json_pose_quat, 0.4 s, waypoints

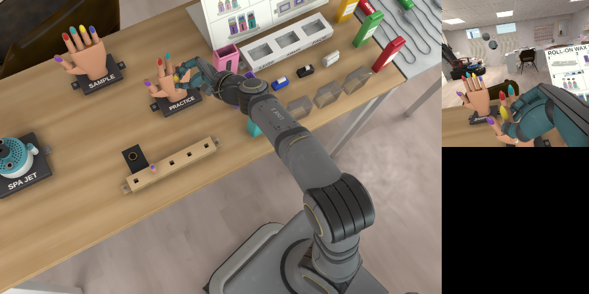R 586 -53 211, 52 61 -60, 76 -65 1, 12, tips 13 25 104, 18 49 106, 3 49 105. Base. Camera 177 239 1061, 24 -27 -93, -69 -73 3
{"arm": {"position": [0.586, -0.053, 0.211], "rotation": [0.184, -0.809, -0.379, -0.410], "gripper": 0.012, "thumb": [0.013, 0.025, 0.104], "index": [0.018, 0.049, 0.106], "middle": [0.003, 0.049, 0.105]}, "base": [0.000, 0.000, 0.000]}

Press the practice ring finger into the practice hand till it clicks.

{"arm": {"position": [0.627, -0.092, 0.225], "rotation": [0.247, -0.743, -0.503, -0.367], "gripper": 0.000, "thumb": [0.015, 0.029, 0.103], "index": [0.018, 0.047, 0.106], "middle": [0.003, 0.048, 0.105]}}
